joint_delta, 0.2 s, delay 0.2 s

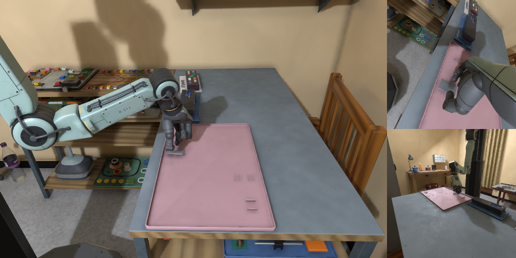R joints -4 6 102 16 -93 -56, 519 83 827, -7 -27 -96, 46 84 -27, 18, tips 22 30 129, 23 82 130, 8 52 90, -13 48 80. Torso joints 702. Camera 433 -659 1359, 17 84 -52, 98 -22 -3

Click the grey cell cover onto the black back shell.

R508496497514513489499t500500500i500500500m500500500r500500501
